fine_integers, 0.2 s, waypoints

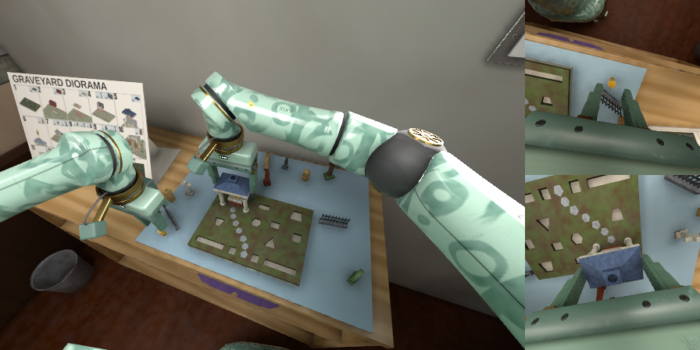R 478 117 912, -1 0 -100, 16 99 -1, 88. L 370 287 871, 0 0 -100, 20 98 0, 32. Base. Camera 182 11 1282, 66 8 -74, 12 -99 0
47765,11697,91198,-2575,-31232,78,8774,37000,28692,87134,3235,31223,14,3161,0,0,0

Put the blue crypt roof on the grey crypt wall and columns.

48116,11833,90880,-3210,-31267,-31,7749,37041,28636,87148,3232,31230,8,3161,2,4,0
